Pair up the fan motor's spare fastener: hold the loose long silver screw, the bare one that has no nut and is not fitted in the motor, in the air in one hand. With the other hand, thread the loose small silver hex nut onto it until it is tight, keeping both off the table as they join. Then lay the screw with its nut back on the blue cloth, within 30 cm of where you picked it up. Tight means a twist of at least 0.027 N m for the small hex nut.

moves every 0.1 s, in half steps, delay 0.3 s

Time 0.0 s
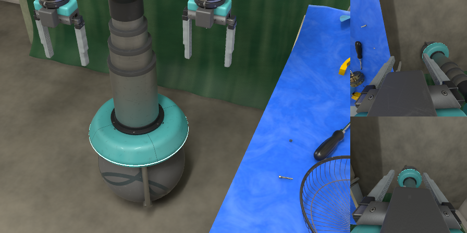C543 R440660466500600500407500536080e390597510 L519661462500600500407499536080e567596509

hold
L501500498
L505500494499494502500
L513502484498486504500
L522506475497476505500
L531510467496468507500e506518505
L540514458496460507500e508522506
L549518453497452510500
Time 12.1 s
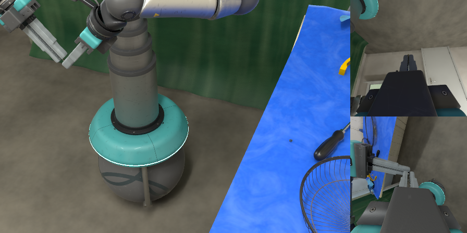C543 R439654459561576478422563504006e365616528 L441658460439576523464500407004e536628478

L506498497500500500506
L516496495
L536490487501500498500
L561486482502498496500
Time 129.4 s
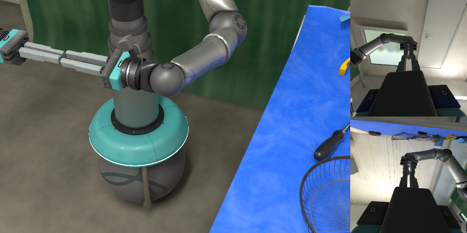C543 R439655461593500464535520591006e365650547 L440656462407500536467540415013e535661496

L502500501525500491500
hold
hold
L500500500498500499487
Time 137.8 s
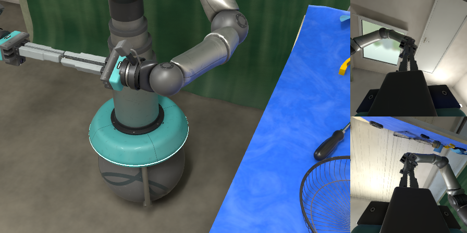C543 R439655460593500464536496593006e364649546 L439656462407500536465517408006e533662496

R500502500612500459500 L499500502387502543500
R499502497612500459500e490466488 L498500499390502542500
R499500497612502459500 L498500499389502544500
R501502498612502459500 L499500502387500543500
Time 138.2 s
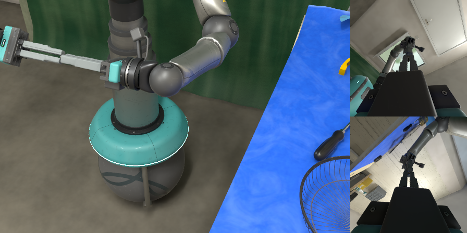C543 R439655461593500464521421557006e361643545 L439656462407500536472435429006e528667498

R500502500610500458500 L499500502387500543500
R500500500610500458500e496468487 L499498502388502541500
R501500498612500459500 L499500502390502542500
R500500500612500459500 L499500502389502544500
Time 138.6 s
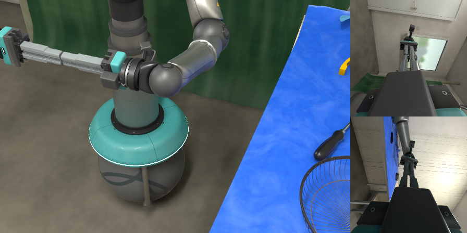C543 R439655460593500464492402480006e360637542 L439656461407500536500400501006e522670500

R502500501610500458500 L499500502389502544500e485508503
R500500500611500456500 L499500502387500543500
R502500501610500458500e501470485 L501500503388500541500
R502500501612500459500 L499500502387500543500
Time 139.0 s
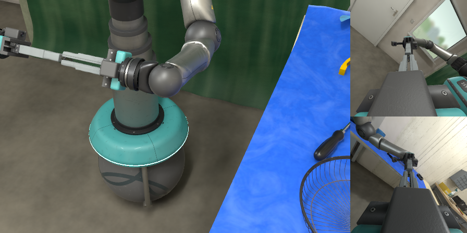C543 R439655460593500464468454417006e359630540 L439656461407500536528436571006e518672501

R502498501612500459500 L499500502387502543500
R502500501613500457500 L499502502387502543500
R502498501611500456500e507468481 L499500502388500541500
R501498498611500456500 L499500502390500542500
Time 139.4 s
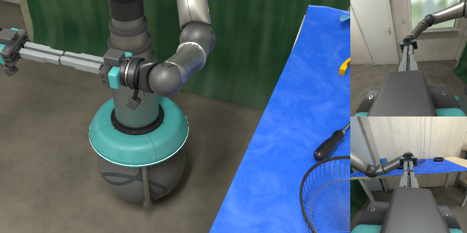C543 R439655461593500464466538414006e359624537 L439656462407500536535518592006e514673502

R503498499602500461500 L499502502396502540500
R500500500565500475500 L497502501432502526500
R500500500525500491500
L500500500
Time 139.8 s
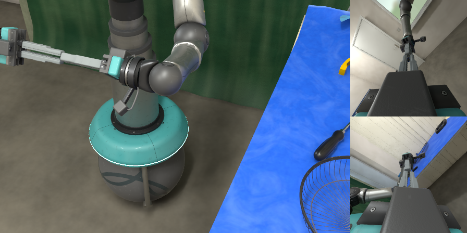C543 R439655461593500464488595470006e361618534 L439656462407500536519586548006e510674503

R503500499
L500500500500500500510
L499500502500500500507
hold
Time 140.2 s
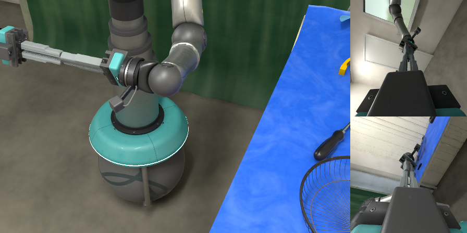C543 R439655461593500464492598481006e361617533 L439656462407500536515591538006e510674503

hold
R500500500492500503500 L500500500508500497500
R500500500455498517500 L501500498545500483500
R498502499413498533500 L501500498585500467500
